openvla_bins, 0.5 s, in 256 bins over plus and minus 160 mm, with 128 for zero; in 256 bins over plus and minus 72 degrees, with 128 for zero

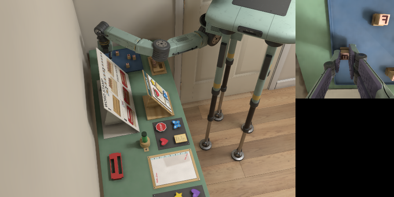R -246 -239 2088, 5 62 79, 99 -16 6, 16. Base. Camera 2316, -5 -62 -79

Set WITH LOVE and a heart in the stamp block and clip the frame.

128 123 121 128 128 128 20 128 128 128
